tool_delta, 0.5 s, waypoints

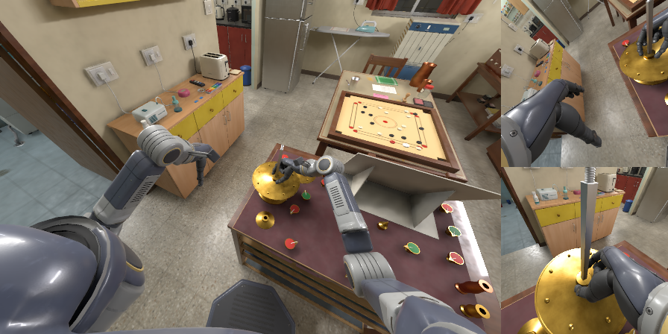R 112 583 441, -55 83 -12, -23 -1 97, 20, tips 15 23 125, 15 72 125, 7 45 63, -10 43 56, -22 42 51. L -151 448 373, 0 100 0, -21 0 -98, 96, tips 15 12 123, 21 -106 124, 4 -106 125, -13 -107 122, -28 -104 102. Base. Head 12 49. Camera 1529, 0 76 65, 100 0 0

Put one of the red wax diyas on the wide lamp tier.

R499499500500500500508t500494500i500506500m500499510r500498507l500498505 L500500500500500500500
